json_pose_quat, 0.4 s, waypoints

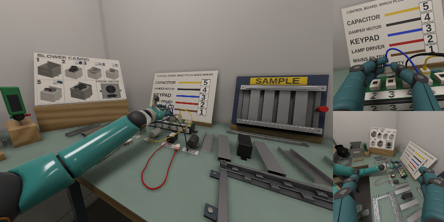R 422 -105 486, 28 86 -43, 96 -28 7, 126, tips 0 -75 146, 12 74 147, -12 74 147. L 706 301 103, 100 3 -4, 2 -97 -22, 9, tips 0 13 145, 12 -12 146, -12 -15 148. Base. Head 26 14. Camera 192 41 240, 87 43 -25, 44 -90 0
{"right": {"position": [0.422, -0.105, 0.486], "rotation": [0.297, -0.666, -0.521, -0.444], "gripper": 0.126, "thumb": [0.000, -0.075, 0.146], "index": [0.012, 0.074, 0.147], "middle": [-0.012, 0.074, 0.147]}, "left": {"position": [0.706, 0.301, 0.103], "rotation": [0.088, -0.717, 0.070, -0.688], "gripper": 0.009, "thumb": [0.000, 0.013, 0.145], "index": [0.012, -0.012, 0.146], "middle": [-0.012, -0.015, 0.148]}, "base": [0.000, 0.000, 0.000], "head": [0.455, 0.249]}

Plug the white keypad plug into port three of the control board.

{"left": {"position": [0.707, 0.301, 0.100], "rotation": [0.078, -0.710, 0.055, -0.698], "gripper": 0.000, "thumb": [0.000, -0.003, 0.138], "index": [0.012, -0.001, 0.142], "middle": [-0.012, 0.000, 0.141]}, "head": [0.454, 0.246]}
